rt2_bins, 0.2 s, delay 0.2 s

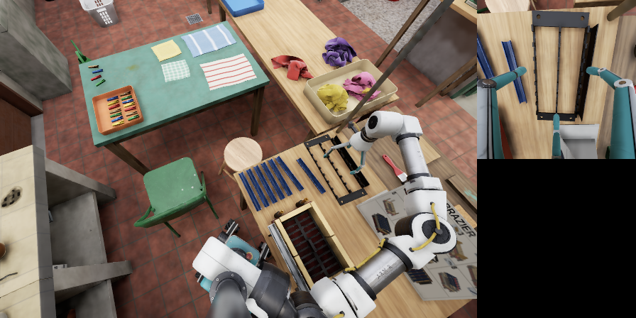R 694 -182 108, -1 1 -100, 42 -91 -2, 143, tips 0 -78 200, 67 39 200, -68 39 200. Base. Camera 102 25 973, 34 22 -91, 53 -85 -1

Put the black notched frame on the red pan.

0 139 124 115 128 128 148 46 128 128 128 128 128 128 128 128 128 128 128 128
